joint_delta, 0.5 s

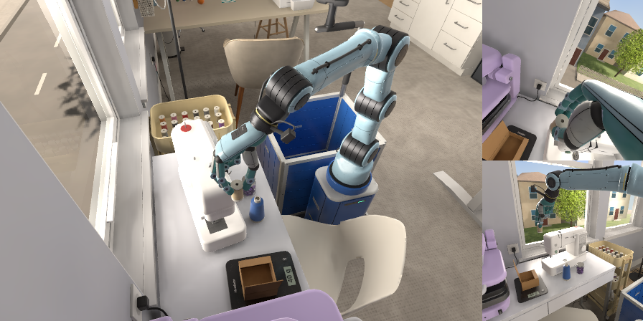R joints 61 4 7 76 -16 57 45, 561 -598 381, 20 -3 -98, -12 -99 0, 21, tips 18 33 148, 28 71 149, 7 74 149, -12 51 66, -26 50 61. Camera 1004 -683 952, -67 15 -73, 24 97 -2

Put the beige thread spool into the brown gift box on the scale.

R370530554526310535884485t501511498i499495499m500496499r500500500l501499500
